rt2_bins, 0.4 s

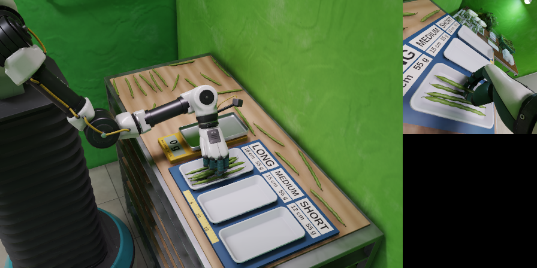R 461 -471 47, 0 0 -100, -22 -98 0, 7, tips 15 35 124, 24 56 125, 6 58 126, -10 41 62, -21 40 56. Base. Camera -47 -1241 966, 38 66 -65, 86 -50 0

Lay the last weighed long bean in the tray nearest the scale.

0 128 128 125 128 128 126 246 128 128 128 128 128 128 128 128 128 128 128 128 128 128 128 128 128 128
